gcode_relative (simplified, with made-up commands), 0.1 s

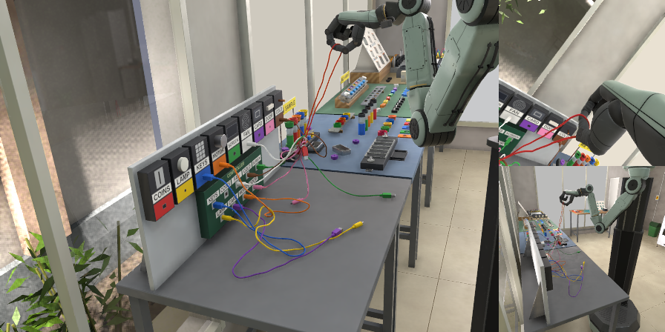R 139 -548 1338, 33 -45 -83, 49 -67 56, 0, tips 20 50 129, 26 61 131, 8 54 76, -13 52 68. Base. Camera 825 768 1550, -26 -89 -36, -95 31 -8

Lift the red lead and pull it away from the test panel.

G91 G1 X9.9 Y2.2 Z-13.2 A0.5 B0.6 C-0.5 S0.0
